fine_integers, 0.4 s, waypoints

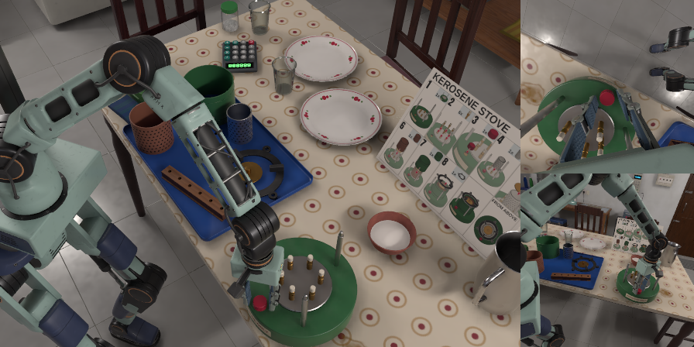R 564 15 854, 1 0 -100, -99 -13 -1, 44. Base. Camera 803 -515 1958, -26 60 -76, 93 38 -2
56394,1510,85354,-23599,20655,-80,4449,0,0,0

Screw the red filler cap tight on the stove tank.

56390,1521,85303,-30122,8890,-190,4450,-13,15,1
